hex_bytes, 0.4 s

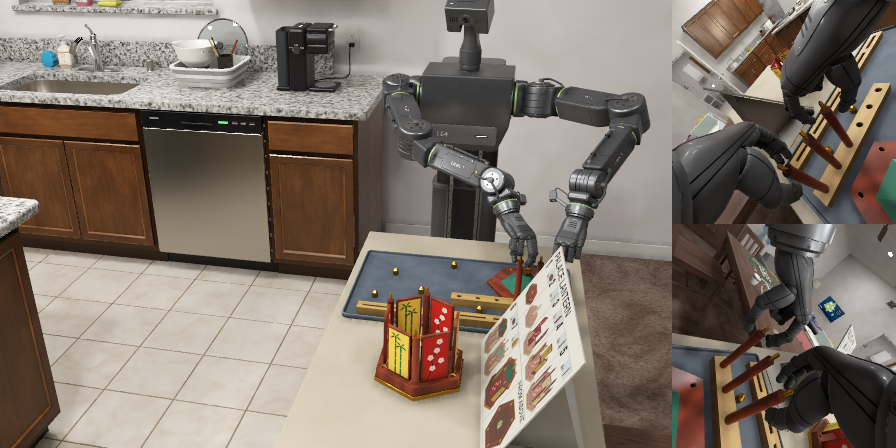R 433 837 1534, -5 98 -21, 45 -17 -88, 31, tips 12 17 105, 20 61 105, 5 61 105, -8 34 56, -18 33 50. L 523 836 1514, 0 100 0, 55 0 83, 30, tips 13 -18 104, 20 -61 105, 5 -61 105, -8 -34 56, -18 -33 50. Base. Camera 979, -1 43 90, 100 2 0

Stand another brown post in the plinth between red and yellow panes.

8017FA8008008008009BF80080080080080080080080080080080080080080080080A7F47FA800800800B7E80B7A58007EF8538037ED84C800800800800800800800800800800
